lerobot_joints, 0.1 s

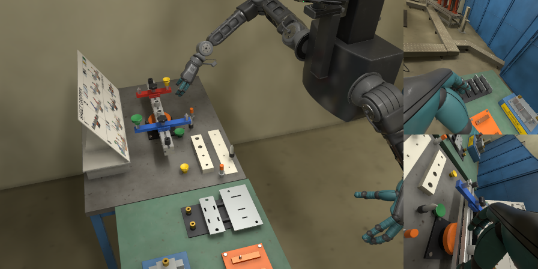R joints 38 101 -65 110 122 -15 -85, 481 -505 184, 48 -28 -83, 55 84 3, 65, tips 15 7 124, 23 86 125, 6 86 125, -10 40 66. L joints -21 37 74 135 66 -97 76, 327 542 403, 64 -45 -62, -40 -89 24, 96, tips 15 12 123, 21 -106 124, 4 -106 125, -13 -107 122. Torso joints 408. Base. Camera 908 959 1202, -26 -71 -65, -93 36 -3
{"right_j1.pos": 37.8, "right_j2.pos": 100.9, "right_j3.pos": -65.0, "right_j4.pos": 109.5, "right_j5.pos": 122.2, "right_j6.pos": -14.8, "right_j7.pos": -85.2, "right_grip.pos": 67, "right_thumb_x.pos": 14.8, "right_thumb_y.pos": 6.6, "right_thumb_z.pos": 124.2, "right_index_x.pos": 23.4, "right_index_y.pos": 86.2, "right_index_z.pos": 125.4, "right_middle_x.pos": 6.2, "right_middle_y.pos": 86.4, "right_middle_z.pos": 125.0, "right_ring_x.pos": -9.9, "right_ring_y.pos": 40.2, "right_ring_z.pos": 65.6, "left_j1.pos": -21.4, "left_j2.pos": 36.8, "left_j3.pos": 74.0, "left_j4.pos": 134.8, "left_j5.pos": 66.4, "left_j6.pos": -96.5, "left_j7.pos": 75.8, "left_grip.pos": 100, "left_thumb_x.pos": 15.0, "left_thumb_y.pos": 12.0, "left_thumb_z.pos": 123.1, "left_index_x.pos": 21.1, "left_index_y.pos": -105.7, "left_index_z.pos": 124.2, "left_middle_x.pos": 4.0, "left_middle_y.pos": -106.2, "left_middle_z.pos": 125.3, "left_ring_x.pos": -12.6, "left_ring_y.pos": -106.9, "left_ring_z.pos": 121.5, "t1.pos": 407.6, "forward.pos": 0.0, "left.pos": 0.0, "turn_left.pos": 0.0}

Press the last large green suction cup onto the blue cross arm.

{"right_j1.pos": 46.6, "right_j2.pos": 97.7, "right_j3.pos": -74.4, "right_j4.pos": 107.5, "right_j5.pos": 136.7, "right_j6.pos": -21.7, "right_j7.pos": -109.9, "right_grip.pos": 68, "right_thumb_x.pos": 14.8, "right_thumb_y.pos": 6.9, "right_thumb_z.pos": 124.2, "right_index_x.pos": 23.3, "right_index_y.pos": 86.4, "right_index_z.pos": 125.4, "right_middle_x.pos": 6.2, "right_middle_y.pos": 86.6, "right_middle_z.pos": 125.1, "right_ring_x.pos": -9.9, "right_ring_y.pos": 39.9, "right_ring_z.pos": 64.9, "left_j1.pos": -21.4, "left_j2.pos": 36.9, "left_j3.pos": 74.0, "left_j4.pos": 134.7, "left_j5.pos": 66.4, "left_j6.pos": -96.5, "left_j7.pos": 75.8, "left_grip.pos": 100, "left_thumb_x.pos": 15.0, "left_thumb_y.pos": 11.9, "left_thumb_z.pos": 123.1, "left_index_x.pos": 21.1, "left_index_y.pos": -105.6, "left_index_z.pos": 124.2, "left_middle_x.pos": 4.0, "left_middle_y.pos": -106.2, "left_middle_z.pos": 125.3, "left_ring_x.pos": -12.6, "left_ring_y.pos": -106.9, "left_ring_z.pos": 121.5, "t1.pos": 407.5, "forward.pos": 0.0, "left.pos": -0.1, "turn_left.pos": 0.0}
